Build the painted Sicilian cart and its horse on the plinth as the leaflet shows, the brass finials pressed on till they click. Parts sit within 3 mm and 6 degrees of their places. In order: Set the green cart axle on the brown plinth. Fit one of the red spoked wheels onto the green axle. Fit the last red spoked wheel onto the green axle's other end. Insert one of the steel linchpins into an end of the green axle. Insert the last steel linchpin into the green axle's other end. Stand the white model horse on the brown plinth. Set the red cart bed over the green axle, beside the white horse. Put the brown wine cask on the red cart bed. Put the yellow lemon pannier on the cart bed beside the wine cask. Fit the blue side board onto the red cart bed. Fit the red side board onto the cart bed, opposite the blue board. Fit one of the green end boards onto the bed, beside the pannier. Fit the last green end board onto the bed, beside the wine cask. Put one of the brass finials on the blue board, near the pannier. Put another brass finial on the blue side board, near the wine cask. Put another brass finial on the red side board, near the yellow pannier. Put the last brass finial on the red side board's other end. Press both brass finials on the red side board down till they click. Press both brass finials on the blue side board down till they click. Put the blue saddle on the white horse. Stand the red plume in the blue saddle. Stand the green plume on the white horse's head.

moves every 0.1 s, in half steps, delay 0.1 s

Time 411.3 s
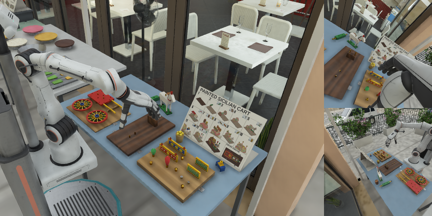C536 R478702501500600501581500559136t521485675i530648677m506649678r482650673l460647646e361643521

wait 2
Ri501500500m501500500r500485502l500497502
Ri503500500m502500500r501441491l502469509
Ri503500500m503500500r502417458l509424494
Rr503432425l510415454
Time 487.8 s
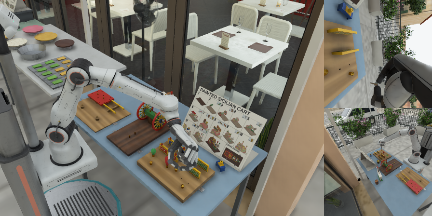C536 R524732453470570435591501459000t524550654i526579657m509562597r486559586l470557578e415647510

R435446560499478502500i500496498m500501497r500501497l500501497
R438466580501478503500t500505499m500501496r500501497l501501497
R447484592501478503500m500501496r500501497l500501497
R451494597501478503500r500501497l500501498
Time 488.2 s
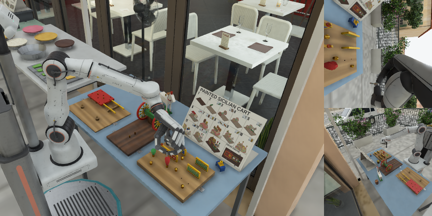C536 R511720465481569431597501475000t524550654i526579657m509563593r486559583l469558575e391641511

R453500598501478504500t501504498r499501498
R455502599501478504500
R455502599503478503500
R455500599503476503500
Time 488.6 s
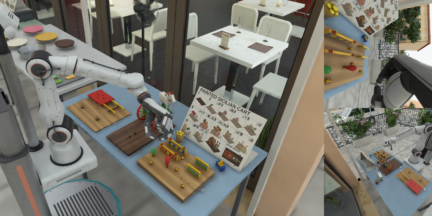C536 R501719486494568427600502493000t524551654i526579657m509564590r485560580l469559573e375640510

R452500600503476503500
R453502598503478503500
R456502597503478503500
R455502599502476505500
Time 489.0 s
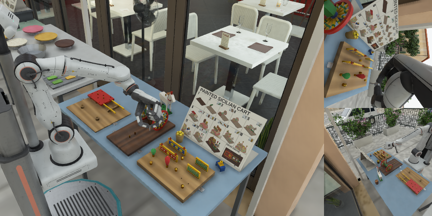C536 R492719507507568427599502512000t524551654i526579657m509564590r485560580l469559573e365642503

R454500601502476505500
R455500599502478505500
R456502597502478505500
R456502597503476503500
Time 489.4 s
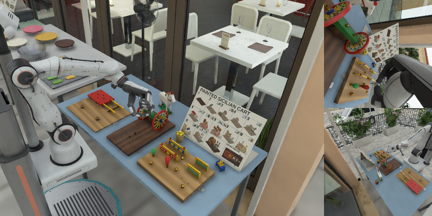C536 R482719528520568430595503530000t524551654i526579657m509564590r485560580l469559573e363643496

R456500597503476503500
R456500597502476505500
R455500599501476504500
R456502597501478503500
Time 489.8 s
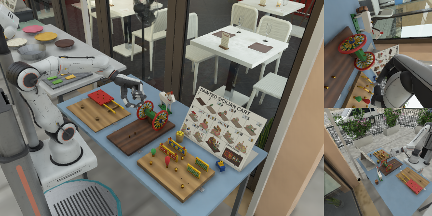C536 R473719549532568435588504547000t524551654i526579657m509564590r485560580l469559573e367644491

R464510598503478503500
R476520598502476505500
R503540588501478504500
R530558572501484503500
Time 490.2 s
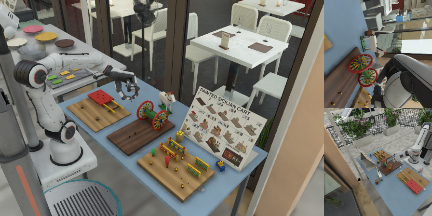C536 R466721571543568441578505562000t524551654i526579657m509564590r485560580l469559573e374642495

R554572553503488503500
R561572538504492501500
R557564526504494499500
R546548520504494499500
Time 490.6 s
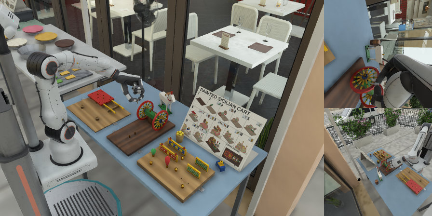C536 R475735583546569444573507568000t524551654i526579657m509564590r485560580l469559573e381640511

R526526511
hold
hold
Rt501502499i501497498
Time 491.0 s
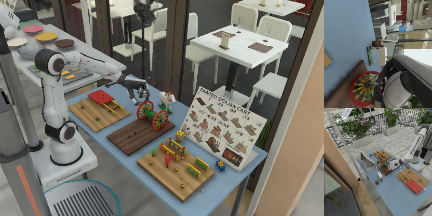C536 R481742586547570446571506570000t524551654i526579657m509564590r485560580l469559573e385640517

Ri501498499m500499502r500500502l501499502
Rm500499504r500499503l501499503
R503500499i500498499m500499505r500499504l501499503
R503500497l501499502
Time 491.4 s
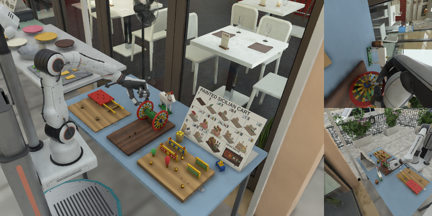C536 R481742586548570446571506570000t524550654i527579657m509563592r485560582l469558575e384640517

hold
hold
hold
R500502500501500498500
R501504498503500497500
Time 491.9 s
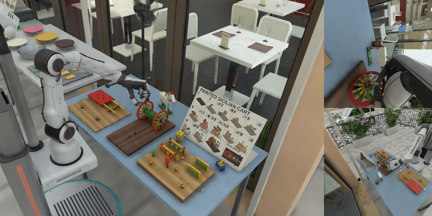C536 R482742586548570446571506570000t524550654i526579657m509562595r485559585l469557577e384640517

R501508498503500497500
R499510497503500497500m500500501r500499501l501500501
R498512499
R499512497
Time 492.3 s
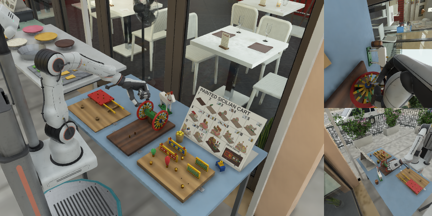C536 R482744586549570448571503570000t524550654i526579657m509562595r486559585l469557577e385640517

R501514498
R501516498
R501514498
R499512497
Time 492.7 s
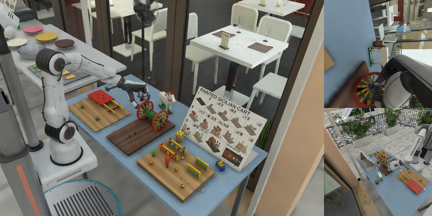C536 R482747586549570448571502570000t524550654i526579657m509562596r486558586l470557578e386641519

R499508497
hold
hold
hold
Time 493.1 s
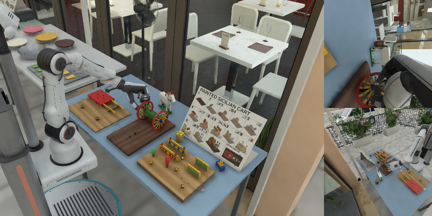C536 R482749586549570448571502570000t524550654i526579657m509562596r486558586l470557578e386641520

hold
hold
R499498497
hold
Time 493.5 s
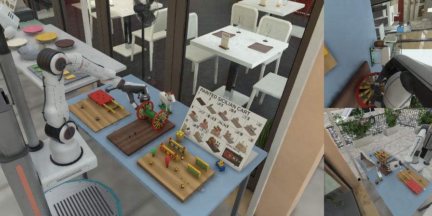C536 R482749586549570448571502570000t524550654i526579657m509562596r486558586l470557578e386641520

hold
hold
hold
Rt500501500i500499500
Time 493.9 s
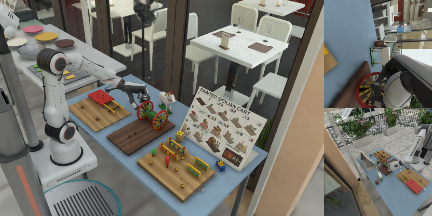C536 R482749586549570448571502570000t524550654i526579657m509562596r486558586l470557578e386641519

Rt500501500i500499500
Rt500499500i500501500
Rt500498500i500502500
Rt500497500i500503500
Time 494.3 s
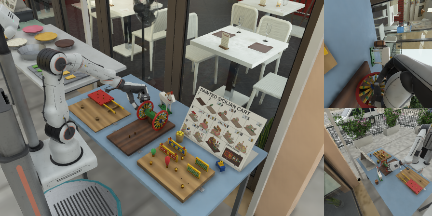C536 R482749586549570448571502570001t524549654i526580657m509562596r486558586l470557578e386641519

Rt500497500
Rt500495500i499507499m500500503r500500503l500499502
Rt500498500l500498504
Rt500499500m500500503r500500503l500499505
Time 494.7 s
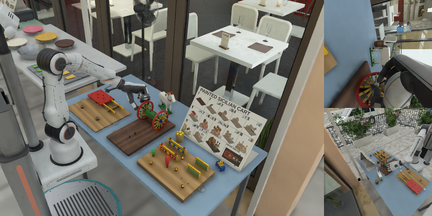C536 R482749586549570448571502570007t524545654i525586657m509562598r486558587l469556579e386641519

Rm500500503r500500503l501500502
R495492502m500500503r500500503l501500503
R485480512m499500503r500500503
R478462520m499500503
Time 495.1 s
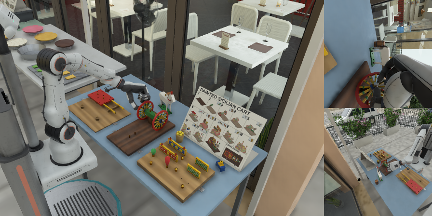C536 R481748586549570448571502570009t524545654i525589657m509562602r486558591l470555583e386641519

R478442522m500500503r500499502
R483426517m500500503
R491414507
R497418501
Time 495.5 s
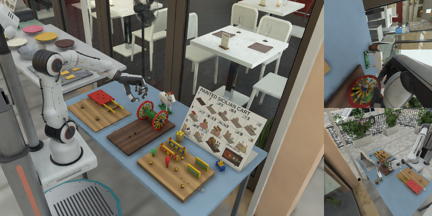C536 R477735591550570448571502571009t524545654i525589657m509562605r486557594l470555584e383640515

R501430498
R503454499
R501480498
hold
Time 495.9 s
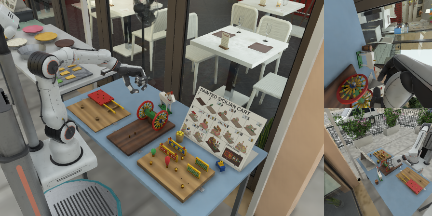C536 R477722591549570448571502571009t524545654i525589657m509562605r486557594l470555584e381640510

hold
hold
Rt500499502i500502503m500500501
Rt500491510i498514514m499501516
Rt499469521i501535521m498513544
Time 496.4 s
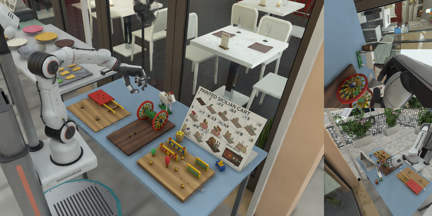C536 R476722591549570448571502571011t524544656i525591659m509561607r486557594l470555584e381640510

Rt501450519i507549516m498554565
Rt500454509i506538505m498585551
Rt498473500i507519498m502569523
R501498498t497489498i504507498m503534502
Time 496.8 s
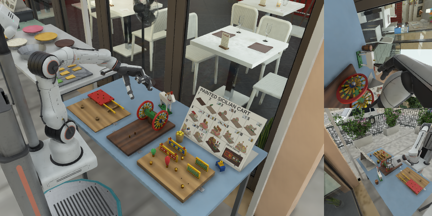C536 R476722591549570448571502570125t524490677i530644678m506630679r486557594l470555584e381640510

Rm502509499
Rm501503500
R504498501t500507501i500493501m500494500
R513498507503502503500t500513501i500488501m500488500
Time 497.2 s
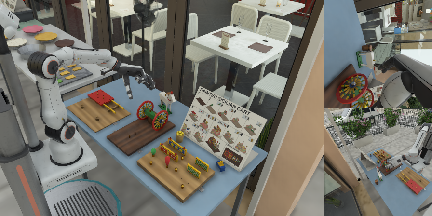C536 R477722591549570448571502571136t522485675i533648677m509649678r486557594l470555584e381640510

R523498512507504505500t500516501i500488500m500488500
R530498517509506505500t499513500i500490500m500488500
R532500518511506506500t499513500i500489500m500488500
R532500518513506507500t500514500i500488500m500488500
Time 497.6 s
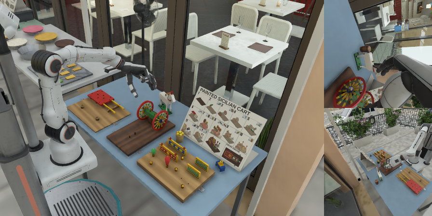C536 R482722594545574450573502568107t521504676i533632678m509632678r486557594l470555584e383640514

R531500515511506506500t500514500i501489500m500488500
R530500517511504506500t500511500i501489500m500488500
R529502514511504506500t500510500i500488500m500488500
R529502514513506507500t500509500i500488500m500488500
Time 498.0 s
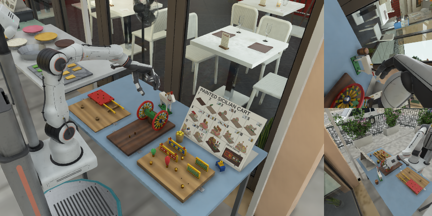C536 R488723599538580454576501565075t521520677i534616678m509616678r486557594l470555584e386641519

R529504514513506507500t500497500i500499500m500499500
R528504516511504506500t500502500i500498500m500498500r500500499l500500499
R527504514511506506500t501500500i500497500m500497500r500500501l501500500
R529504514511506506500t500504500i500495500m500495500r500500501
